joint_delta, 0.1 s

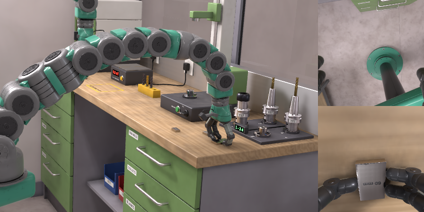R joints 25 19 2 10 3 25 -99, 738 -543 902, 17 1 -99, 34 94 7, 33, tips 0 -25 129, 12 26 131, -12 25 130. L joints -29 8 0 15 1 32 88, 530 -54 1114, 0 0 -100, -52 -85 0, 126, tips 0 75 145, 12 -74 147, -12 -74 147. Camera -766 -1522 1460, 74 63 -24, 66 -75 5

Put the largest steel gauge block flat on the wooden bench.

R500498500500499501501513t500491502i500508503m500508503
